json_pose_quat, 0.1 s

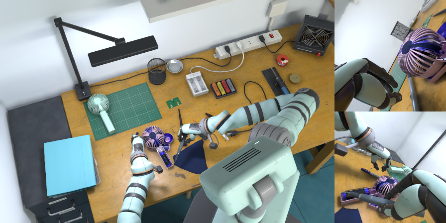R 303 -292 106, 17 26 -95, 98 7 19, 2, tips 12 28 105, 13 49 106, 5 37 55. L 478 -217 53, 42 -23 -88, -43 81 -41, 9, tips 12 -29 104, 17 -50 105, 4 -50 105. Camera 103 288 1460, 20 -43 -88, -91 -42 0
{"right": {"position": [0.303, -0.292, 0.106], "rotation": [0.026, -0.665, -0.729, -0.156], "gripper": 0.002, "thumb": [0.012, 0.028, 0.105], "index": [0.013, 0.049, 0.106], "middle": [0.005, 0.037, 0.055]}, "left": {"position": [0.478, -0.217, 0.053], "rotation": [0.177, -0.261, 0.934, -0.170], "gripper": 0.009, "thumb": [0.012, -0.029, 0.104], "index": [0.017, -0.050, 0.105], "middle": [0.004, -0.050, 0.105]}}

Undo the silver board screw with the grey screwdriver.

{"right": {"position": [0.315, -0.289, 0.122], "rotation": [-0.022, -0.637, -0.761, -0.121], "gripper": 0.000, "thumb": [0.013, 0.036, 0.103], "index": [0.014, 0.042, 0.103]}, "left": {"position": [0.478, -0.217, 0.054], "gripper": 0.008, "index": [0.018, -0.050, 0.106], "middle": [0.004, -0.050, 0.106]}}
